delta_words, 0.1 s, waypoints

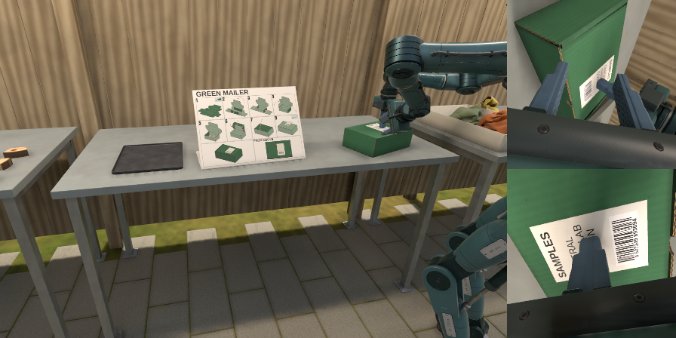R 576 379 1301, -1 100 0, 52 1 -86, 0. L 514 337 1149, -13 57 81, -8 -82 56, 50. Base. Camera 475, 0 42 91, 100 -1 0

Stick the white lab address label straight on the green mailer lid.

R down 6 tipaway 0 open 1 L left 6 up 2 near 6 tipnear 1 cw 2 tipright 1 B500500500
